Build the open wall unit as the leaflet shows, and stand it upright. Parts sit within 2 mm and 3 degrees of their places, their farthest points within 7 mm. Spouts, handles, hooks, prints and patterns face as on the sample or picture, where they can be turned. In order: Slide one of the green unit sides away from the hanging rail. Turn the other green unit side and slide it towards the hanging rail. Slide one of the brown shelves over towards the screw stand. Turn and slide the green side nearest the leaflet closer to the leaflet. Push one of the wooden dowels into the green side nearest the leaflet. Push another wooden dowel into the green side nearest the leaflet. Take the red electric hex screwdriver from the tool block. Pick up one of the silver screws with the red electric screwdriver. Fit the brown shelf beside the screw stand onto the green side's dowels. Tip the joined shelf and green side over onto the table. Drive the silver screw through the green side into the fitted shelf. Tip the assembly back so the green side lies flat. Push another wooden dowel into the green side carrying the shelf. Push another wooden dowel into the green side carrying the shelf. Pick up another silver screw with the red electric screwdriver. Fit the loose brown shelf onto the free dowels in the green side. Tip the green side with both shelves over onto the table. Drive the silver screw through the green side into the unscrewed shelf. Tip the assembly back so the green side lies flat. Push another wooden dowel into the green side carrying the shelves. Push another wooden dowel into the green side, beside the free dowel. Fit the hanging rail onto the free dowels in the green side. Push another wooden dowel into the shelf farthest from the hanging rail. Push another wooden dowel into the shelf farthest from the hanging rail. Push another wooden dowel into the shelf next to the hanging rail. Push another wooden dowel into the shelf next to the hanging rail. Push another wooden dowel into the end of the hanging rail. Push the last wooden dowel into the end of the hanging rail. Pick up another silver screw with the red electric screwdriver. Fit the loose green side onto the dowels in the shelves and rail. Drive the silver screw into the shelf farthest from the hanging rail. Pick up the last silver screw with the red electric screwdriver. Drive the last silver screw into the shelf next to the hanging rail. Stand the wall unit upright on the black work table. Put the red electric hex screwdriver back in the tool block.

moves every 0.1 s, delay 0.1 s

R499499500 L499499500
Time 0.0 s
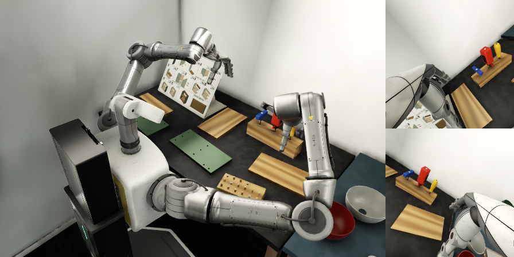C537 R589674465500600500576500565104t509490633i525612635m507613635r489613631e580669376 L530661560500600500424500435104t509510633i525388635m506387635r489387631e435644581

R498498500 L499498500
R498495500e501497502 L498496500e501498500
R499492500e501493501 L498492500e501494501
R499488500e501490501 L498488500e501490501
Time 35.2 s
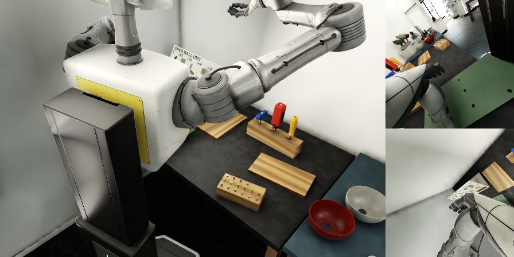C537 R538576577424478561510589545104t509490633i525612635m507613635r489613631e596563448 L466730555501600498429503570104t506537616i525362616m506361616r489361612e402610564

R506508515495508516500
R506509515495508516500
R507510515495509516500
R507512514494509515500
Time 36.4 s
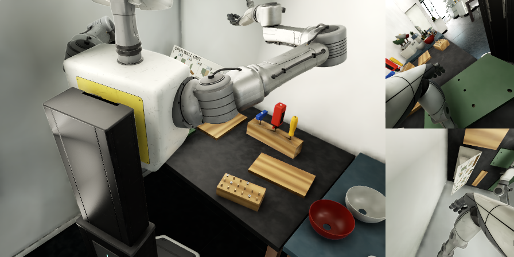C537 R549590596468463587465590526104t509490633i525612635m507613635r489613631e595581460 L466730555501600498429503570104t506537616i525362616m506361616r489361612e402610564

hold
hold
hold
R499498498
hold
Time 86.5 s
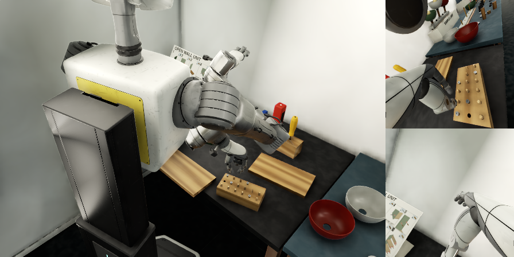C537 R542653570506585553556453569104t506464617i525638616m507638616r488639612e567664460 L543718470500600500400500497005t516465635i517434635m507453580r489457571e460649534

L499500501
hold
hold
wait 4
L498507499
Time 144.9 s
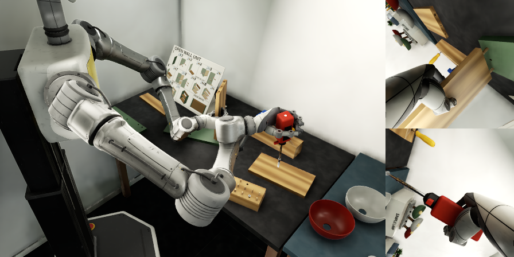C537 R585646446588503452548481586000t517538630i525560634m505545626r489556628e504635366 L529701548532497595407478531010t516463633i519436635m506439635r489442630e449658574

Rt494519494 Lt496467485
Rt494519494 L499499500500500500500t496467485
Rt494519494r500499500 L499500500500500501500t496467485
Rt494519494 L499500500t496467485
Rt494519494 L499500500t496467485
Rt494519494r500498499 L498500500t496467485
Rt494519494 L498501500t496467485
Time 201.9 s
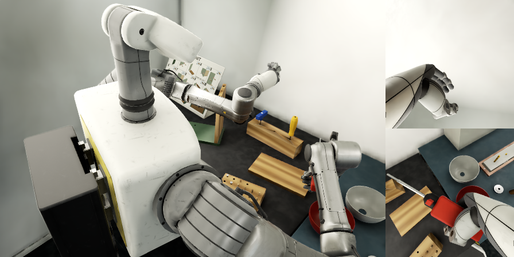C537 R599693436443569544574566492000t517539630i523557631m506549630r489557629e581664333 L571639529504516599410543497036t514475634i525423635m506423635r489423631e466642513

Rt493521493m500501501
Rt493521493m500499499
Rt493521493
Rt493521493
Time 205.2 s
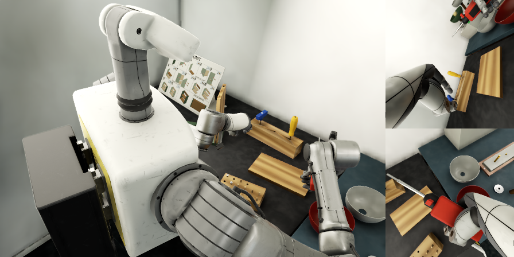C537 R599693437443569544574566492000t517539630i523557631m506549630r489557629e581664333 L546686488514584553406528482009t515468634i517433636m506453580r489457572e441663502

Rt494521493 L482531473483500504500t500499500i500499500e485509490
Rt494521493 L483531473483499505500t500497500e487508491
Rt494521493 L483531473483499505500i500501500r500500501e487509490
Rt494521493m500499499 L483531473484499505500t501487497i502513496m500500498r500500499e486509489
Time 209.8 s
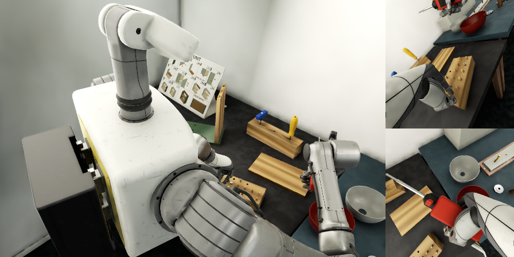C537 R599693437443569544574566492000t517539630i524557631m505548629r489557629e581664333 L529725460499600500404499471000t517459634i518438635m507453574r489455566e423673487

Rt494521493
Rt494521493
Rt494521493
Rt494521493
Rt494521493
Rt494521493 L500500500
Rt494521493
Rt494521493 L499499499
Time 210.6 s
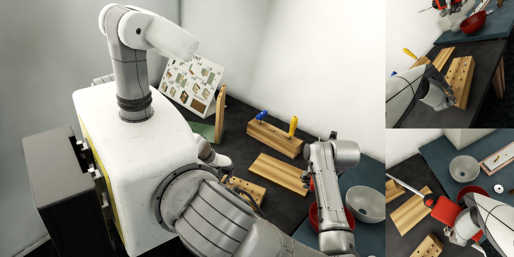C537 R599693437443569544574566492000t517539630i524557631m505548629r489557629e581664333 L529725461499600500404499471000t517459634i518438635m507453574r489455566e423673488

Rt494521493m500500501
Rt494521493i497486495
Rt494521493i497486494m500499500 L499496499
Rt494521493 L499488499
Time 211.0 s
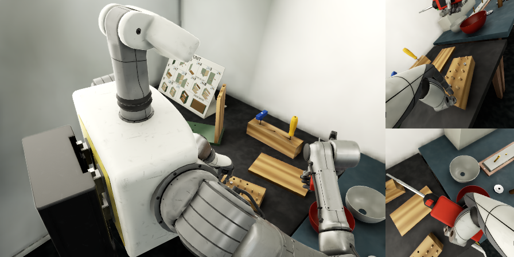C537 R599693437443569544574566492000t517539630i523557632m505549630r489556629e581664333 L529725461499600500404499471000t517459634i518438635m507453574r489455566e423673488

Rt493521493 L499480503501501499500
Rt493521493i500487495 L496474512
Rt493521493 L493474523
Rt493521493 L490483538
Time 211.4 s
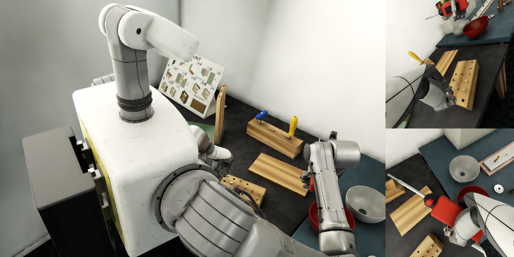C537 R599693437443569544574566492000t517539630i523556631m505548630r489556629e581664333 L528716465500600501404501472000t517459634i518438635m507453574r489455566e422670491

Rt493521493 L489492548
Rt493521493 L487494551e482459524
Rt493521493 L487491551
Rt493521493 L487488551
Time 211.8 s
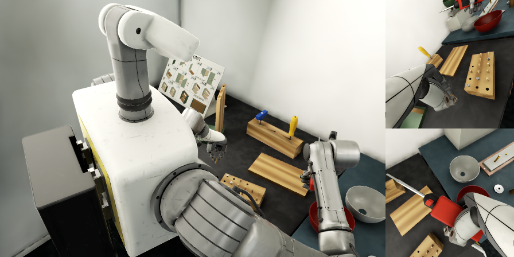C537 R599693437443569544574566492000t517539630i523556631m505548630r489556629e581664333 L523712485500600500404500472000t517459634i518438635m507453574r489455566e414655501

Rt493521493m500499499 L486486550
Rt493521493 L485483548
Rt493521493 L484482548501501500500
Rt493521493 L484483548
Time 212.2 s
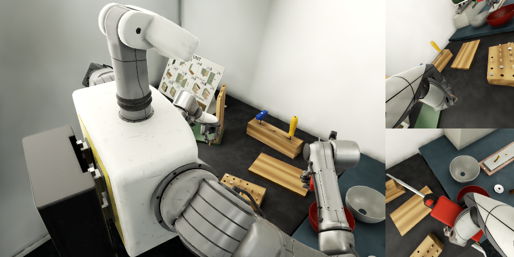C537 R599693437443569544574566492000t517539630i523556631m505548630r489556629e581664333 L516706507500600500404500472000t517459634i518438635m507453574r489455566e407635508

Rt493521493 L485487548500501500500
Rt493521493 L486494549
Rt493521493 L487502550501501500500
Rt493521493 L487510549501501500500
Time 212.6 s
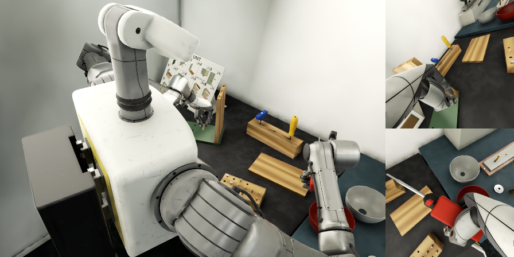C537 R599693437443569544574566492000t517539630i523556631m505548630r489556629e581664333 L510702530500600500404500474000t517459634i518438635m507453574r489455566e405617512

Rt493521493 L488516548
Rt493521493 L489522546501501500500
Rt493521493 L490526544
Rt493521493 L491528543500501500500
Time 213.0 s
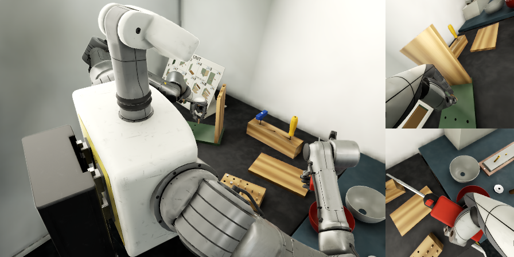C537 R599693437443569544574566492000t517539630i523556631m505548630r489556629e581664333 L505711551500600500403500475000t517459634i518438635m507453574r489455566e410613515

Rt493521493 L492527540501501501500
Rt493521493 L494523534
Rt493521493 L494519527501501500500
Rt493521493 L494514519500501500500
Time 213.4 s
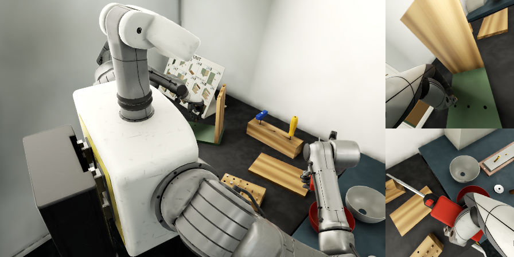C537 R599693437443569544574566492000t517539630i523556631m505548630r489556629e581664333 L501724570501600501403501477000t517459634i518438635m507453574r489455566e423621518

Rt493521493 L495510513
Rt493521493 L498506509
Rt493521493 L499504505
Rt493521493
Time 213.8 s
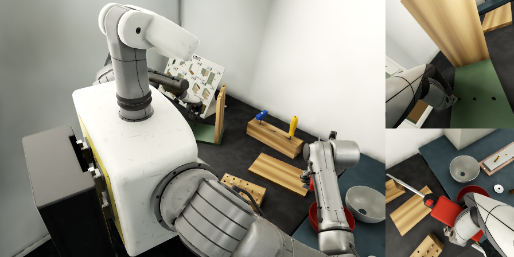C537 R599693437443569544574566492000t517539630i523556631m505548630r489556629e581664333 L500727574500600500403500477000t517459634i518438635m507453574r489455566e425627518

Rt493521493 L499499499
Rt493521493
Rt493521493 Lt502496499
Rt493521493
Rt493521493
Rt493521493 L500498498
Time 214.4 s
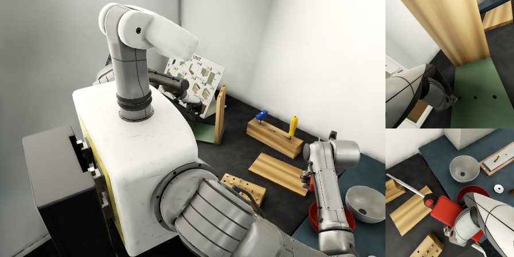C537 R599693437443569544574566492000t517539630i523556631m505548630r489556629e581664333 L500728575500600500403500477000t517459634i518438635m507453574r489455566e426628517

Rt493521492
Rt493521492 L500497498
Rt493521493
Rt492520493
Rt492520493
Rt493521493 L500500498500501498500
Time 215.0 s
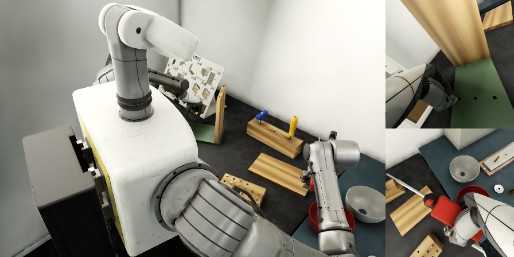C537 R599693437443569544574566492000t517539630i523556631m505548630r489556629e581664333 L500727575500600500403500477000t517459634i518438635m507453574r489455566e426627517

Rt493520493 L500501498499501496500
Rt492520493 L499502498498500495500t502496499i500504499
Rt493521493 L499501499499500494500t502496499
Rt492520493 L499501499499500495500t502496499
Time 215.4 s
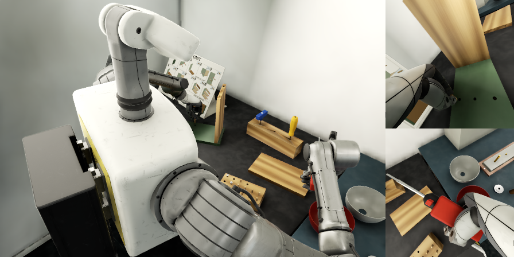C537 R599693437443569544574566492000t517539630i523556631m505548630r489556629e581664333 L500728574505600499403505478000t517459634i517438635m507453574r489455566e425630516

Rt492520493 L500500498499500496500t502496499
Rt492521493 Lt502496499i500503499
Rt492521493 Lt502496499
Rt492521493 Lt502497499
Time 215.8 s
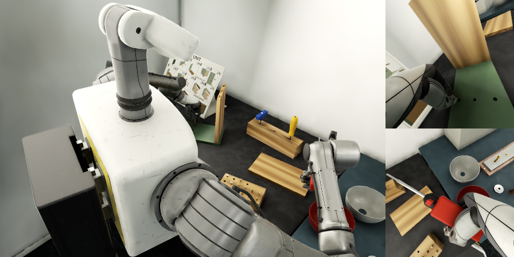C537 R599693437443569544574566492000t517539630i523556631m505548630r489556629e581664333 L500729574511599498403510478000t517459634i517438636m507453574r489455566e424634515

Rt492521493 Lt502497499
Rt492521493 Lt502496499
Rt492521493 L500499499499500501500t502496499
Rt492521493 L501499499497500503500t502496499i501504499
Rt492521493 L502498500496500506500t502496499
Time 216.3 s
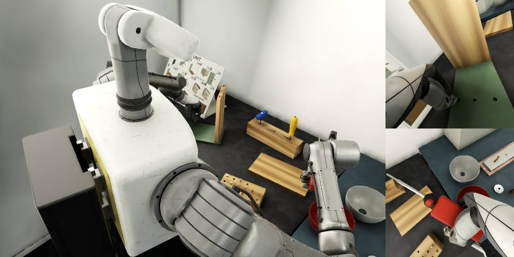C537 R599693437443569544574566492000t517539630i523556631m505548630r489556629e581664333 L501729574510599496403509478000t517459634i517438636m507453574r489455566e424634515

Rt492521493 L502498501495500508500t502496499
Rt492521492 L503498501495500507500
Rt492521492 L502498501496500506500
Rt492521493 L501498500497500504500t502496499
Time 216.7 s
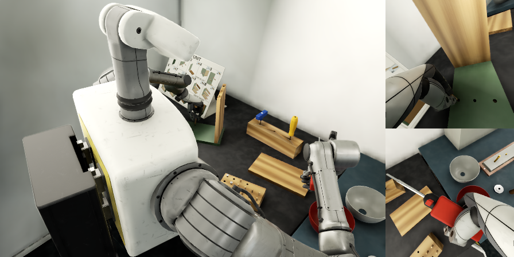C537 R599693437443569544574566492000t517539629i523556631m505548630r489556629e581664333 L501729575500599489403497477000t517459634i518438636m507453574r489455566e431634517

Rt492520493 L500499499499500503500t502496499
Rt492520493 Lt502496499
Rt492520493 Lt502496499
Rt492520493 L500498498500500500500t502497499
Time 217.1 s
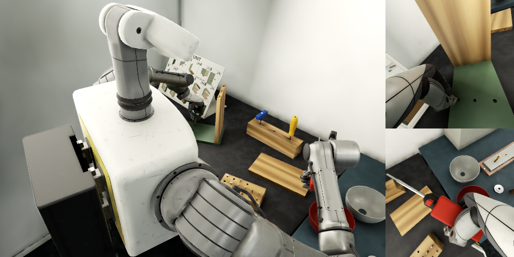C537 R599693437443569544574566492000t517539629i523556631m505548630r489556629e581664333 L502730575496599487403493478000t517459634i518438636m507453574r489455566e434633517

Rt492520493 Lt502497499
Rt492520493 Lt502496499
Rt492520493 L498498498501500498500t502496499
Rt492520493 L497498498502500496500t502496499e496499499
Rt492520493 L497498497504500494500t502496499
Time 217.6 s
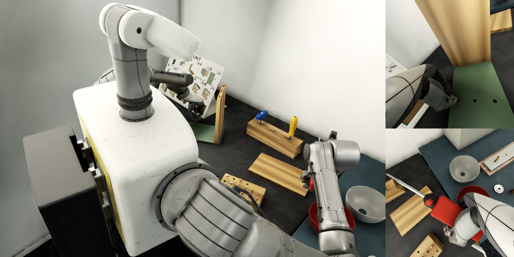C537 R599693437443569544574566492000t517539629i523556631m505548630r489556629e581664333 L501730575498599487403495478000t517459634i518439636m507453574r489455566e434634517

Rt492520493 L497497496506500492500t502496499
Rt492520493 L496498496506500492500t502496499
Rt492520493 L497498497504500494500t502496499
Rt492520493 L498499497503500496500t502496499
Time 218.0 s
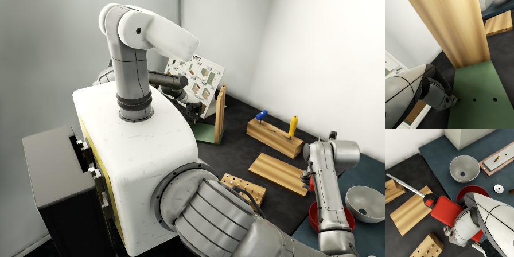C537 R599693437443569544574566492000t517539629i523556631m505548630r489556629e581664333 L501729575508600495403507478000t517459634i518438636m507453574r489455566e427633516

Rt492520493 L499498498502500497500t502496499
Rt492520493 L499498498t502496499
Rt492520493 Lt502496499
Rt492520493 Lt502496499
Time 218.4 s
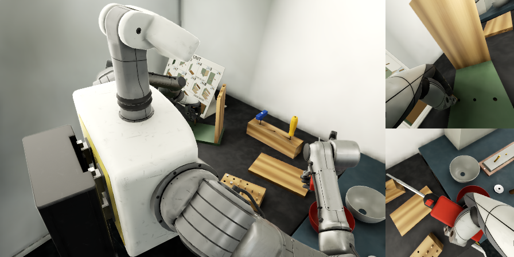C537 R599693437443569544574566492000t517539629i523556631m505548630r489556629e581664333 L500729574512599497403511478000t517459634i518439636m507453574r489455566e424634515

Rt492520493 Lt502496499
Rt492520493 Lt502496499
Rt492520493 L499499497501500499500t502496499
Rt492520493 L498500494t502496499
Rt492520493 L498500494t502496499
Rt492520493 L499500496t502496499
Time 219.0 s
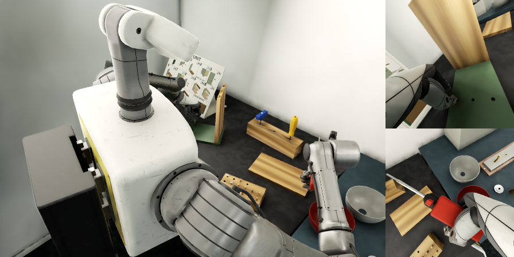C537 R599693437443569544574566492000t517539629i523556631m505548630r489556629e581664333 L500730573512599498403512478000t517459634i518439636m507453574r489455566e423634515

Rt492520493 L500501498t502496499
Rt492520493 L501501499t502496499
Rt492520493 L501502499t502496499
Rt492520493 L500503499t502496499
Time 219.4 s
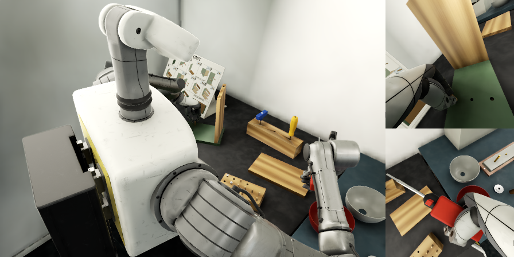C537 R599693437443569544574566492000t517539629i523556631m505548630r489556629e581664333 L500731573512599498403512478000t517459634i518438636m507453574r489455566e423635514

Rt492520493 L500502499t502496499
Rt492520493m500499499 Lt502496499
Rt492520493 Lt502496499
Rt492520493 Lt502496499
Rt492520493 Lt502497499i500503499
Rt492520493 Lt501498500i500501500
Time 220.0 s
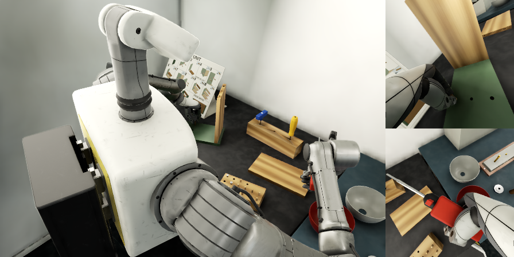C537 R599693437443569544574566492000t517539629i523556631m505548629r489556629e581664333 L501732573512599498403512478000t517460634i518438636m507453574r489455566e424636514

Rt492520493 Lt500501500i500499500
Rt492520493
Rt492520493 Li500499500
Rt492520493 Lt500501500i500499500
Rt492520493 Lt500502500i500498500
Rt492520493 L499498498t499504500i499496500
Rt492520493 Lm500500501r500500501
Rt492520493 Lm500500502r500501503
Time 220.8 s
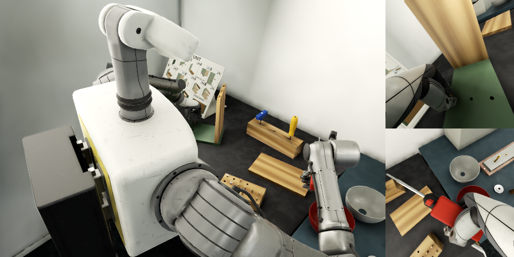C537 R599693437443569544574566492000t517539629i523556631m505548629r489556629e581664333 L501732573512599498403512478002t516463634i517436636m507453574r489455566e424636514

Rt492520493 Lm500500502r500501504
Rt492520493 L500493499m500500502r500501504
Rt492520493 L500486499m500500502
Rt492520493 L497485497501500504500m500500502
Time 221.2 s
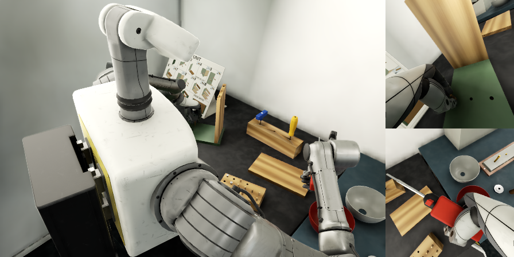C537 R599693437443569544574566492000t517539629i523556631m505548629r489556629e581664333 L501731573512599498403512478005t516465634i517434636m507453576r489457570e424635514

Rt492520493 L492489494502500509500m500500502r500500501
Rt492520493 L492493495502499509500m500500502
Rt492520493 L495497496501499506500m500500502
Rt492520493
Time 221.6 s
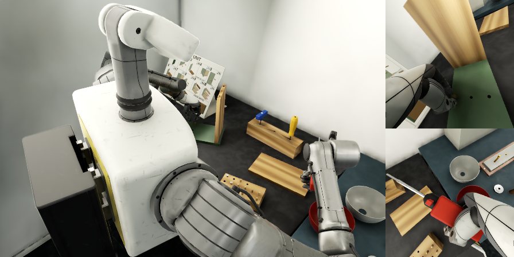C537 R599693437443569544574566492000t517539629i523556631m505548629r489556629e581664333 L498727572503600500403503477005t516465634i517433636m507453579r489457571e422626517

Rt492520493
Rt492520493
Rt492520493
Rt492520493
Rt492520493 L499500499
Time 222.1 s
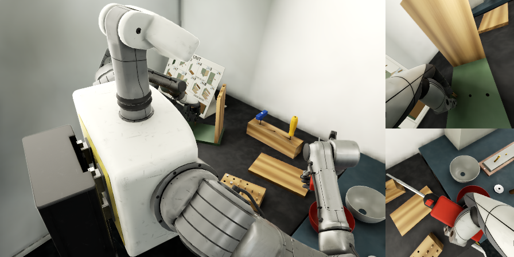C537 R599693437443569544574566492000t517539629i523556631m505548629r489556629e581664333 L497727572500600500403500477005t516465634i517433636m507453580r489457571e423624517

Rt492520493 L499502499500501501500
Rt492520493 L499505499
Rt492520493 L499508499
Rt492520493 L499512498
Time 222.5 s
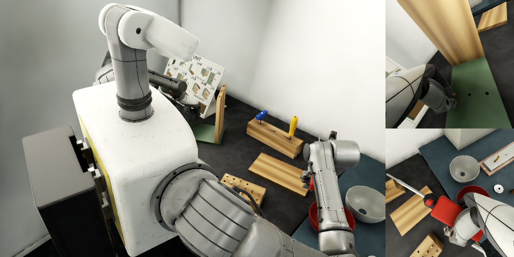C537 R599693437443569544574566492000t517539629i523556631m505548629r489556629e581664333 L497729572500600500402500478005t516465634i517434635m507453580r489457571e423626517

Rt492520493 L499514498
Rt492520493 L497513498e508510499
Rt492520493
Rt492520493 Li499496502
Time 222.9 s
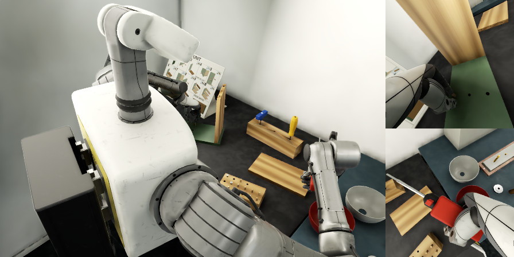C537 R599693436443569545574566492000t517539629i523556631m505548629r489556629e581664333 L498730572501600501402501478004t516465634i517437634m507453580r489457571e425629517

Rt492520493 Li499495502
Rt492520493
Rt491520493 L496506497i499493502
Rt491520493 L496497497
Rt491520493 L499489489i499494502
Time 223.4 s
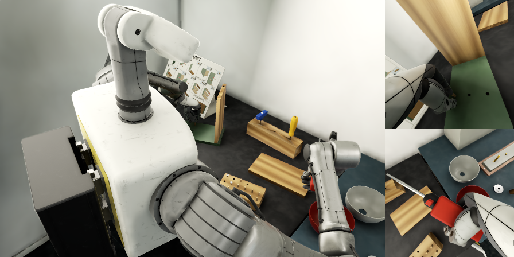C537 R599693436443569544574566492000t517539629i523556631m505548629r489556629e581664333 L498730572501600501402501478004t516465634i517436635m507453580r489457571e424628517

Rt491520493m501500500 L504482476i499496501
Rt491520493 L505485467i500502499
Rt491520493m500501501 L505493465500499500500
Rt491520493m500502502 L506500465i500503499
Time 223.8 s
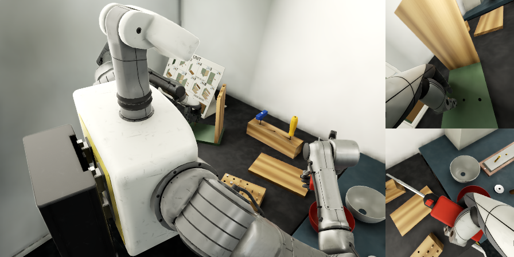C537 R599693437443569544574566492000t517539629i523556631m506548630r489556629e581664333 L499726564499600500402500478007t516465634i516431636m507453580r489457571e421617519

Rt491520493 L508502461i500501500
Rt496521493i498488496m500499500r500498499 L509502453
Rt496521493 L510500448500499499500
Rt496521493 L512498447500498499500
